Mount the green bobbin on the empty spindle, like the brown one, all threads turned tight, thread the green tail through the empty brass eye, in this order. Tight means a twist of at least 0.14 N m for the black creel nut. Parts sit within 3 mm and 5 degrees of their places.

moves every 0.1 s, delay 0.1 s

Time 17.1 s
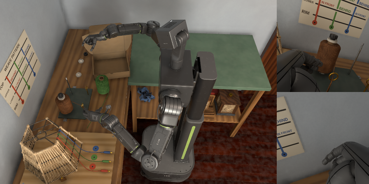C552 R414768552450558436418492557038t513505605i513573605m506537563r491533556l482533550e524763595 L430802454482552583598509516080t513510603i518411604m503410605r489410602l476412586e517805376

R476560502511496491500t500511500i500490500m500500499r500501499l500500499
R476562505511495491500t500501500i500499500l500499500
R476562508511495491500t500499500i500499500
R476562512511495491500t501513497i501486497m500500499r500500499l500500499
R476561515511495491500t500501500i499500500m500500501r500500501l500501500
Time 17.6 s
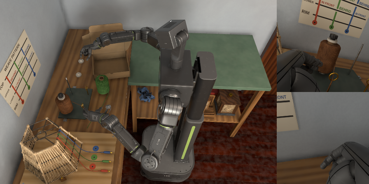C552 R403797555464574443413496549020t513516604i513560605m506537562r491534555l482533550e512772587 L430802454482552583598509516080t513510603i518411604m503410605r489410602l476412586e517805376

R477560518510494492500r500500501e471510477
R480554519509495493500t499494501l500500501
R483547518508496494500
R487536515506497495500
R491525511505498497500
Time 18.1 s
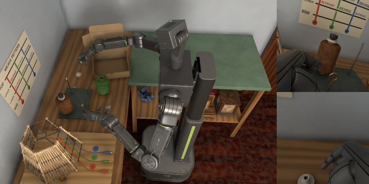C552 R395819562477583450409500542023t512514605i512564605m506537563r491534556l482533550e501776578 L430803454482552583598509516080t513510603i518411604m503410605r489410602l476412586e517805375

R495513507
hold
hold
R501499499500500500500
R501499499
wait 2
